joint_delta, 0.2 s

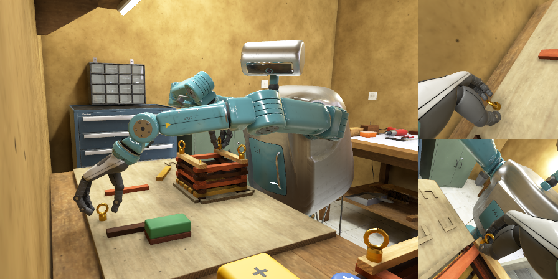R joints 119 0 -84 83 138 -111 -103, 379 9 142, -2 -3 -100, -95 -30 3, 8, tips 16 36 124, 21 61 125, 4 58 125. L joints 119 16 -118 45 113 -44 5, 779 161 46, 0 0 -100, -94 35 0, 39, tips 15 -20 124, 21 -74 125, 4 -74 125. Torso joints 134. Base. Camera 877 891 338, -46 -87 -18, -89 46 1

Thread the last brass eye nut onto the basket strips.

R501499500499500499500492t501512496i499490497m500496498 L495496473503520523498492t500494500i500505500m500505500 B500500500
